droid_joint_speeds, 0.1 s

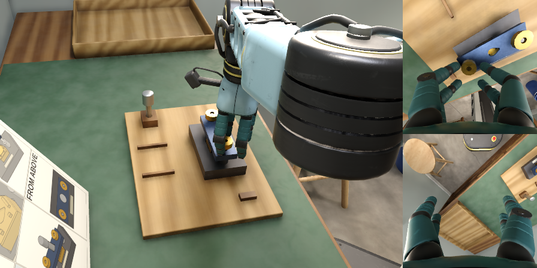R joints 128 30 -108 80 -59 98 137, 499 -146 1115, 0 0 -100, 0 100 0, 112, tips 19 -66 131, 19 66 131, -19 66 131, -19 -66 131. L joints 116 67 -123 131 92 -77 163, 363 235 890, -1 0 -100, 21 -98 0, 33, tips 18 25 131, 19 -25 131, -19 -23 131, -19 23 131. Torso joints 646. Camera 179 743 1334, 34 -70 -63, -88 -47 4

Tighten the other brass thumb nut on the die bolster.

[0.00, 0.00, 0.00, 0.00, 0.00, 0.00, 0.00, 0.00, 0.000, 0.000, 0.000, 0.000, 0.000, 0.000, 0.000, 0.000, 0.000, 0.000, 0.000, 0.000, -0.03, -0.01, 0.00, -0.12, 0.00, 0.01, -0.10, 0.77, 0.000, -0.055, 0.001, 0.000, 0.047, -0.001, 0.000, 0.042, -0.002, 0.000, -0.047, -0.001, 0.000]
